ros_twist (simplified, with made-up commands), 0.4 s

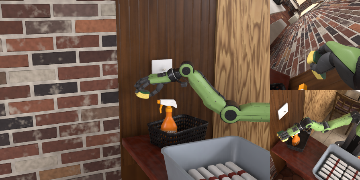R 687 -544 258, 25 -49 -84, 90 -20 39, 44, tips 22 46 121, 22 108 123, 4 102 125, -13 118 118. Camera 1219 773 600, -32 -92 -22, -94 34 -2

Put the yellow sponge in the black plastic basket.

twist: {linear: {x: -0.206, y: -0.065, z: 0.019}, angular: {x: 0.09, y: -0.13, z: -0.49}}
gripper: {position: 0.028}
thumb: {thumb_x: 0.000, thumb_y: 0.000, thumb_z: 0.000}
index: {index_x: 0.000, index_y: 0.000, index_z: 0.000}
middle: {middle_x: 0.000, middle_y: 0.000, middle_z: 0.000}
ring: {ring_x: 0.000, ring_y: 0.000, ring_z: 0.000}
